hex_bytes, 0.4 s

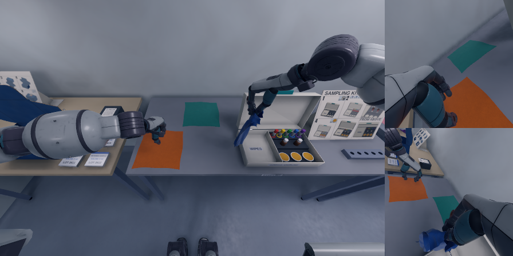R 257 360 394, 3 100 -6, -64 7 76, 0, tips 19 51 154, 32 65 156, 5 65 155. L -170 552 403, 0 100 1, -13 1 -99, 42, tips 21 -27 153, 30 -89 154, 6 -89 154. Base. Head 0 50. Camera 672, 0 77 64, 100 0 0

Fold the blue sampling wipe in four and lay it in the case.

6E168581282F837AA5FFF800800800800800800800800800800800800800800800A5D800800800800800800800800800800800800800800
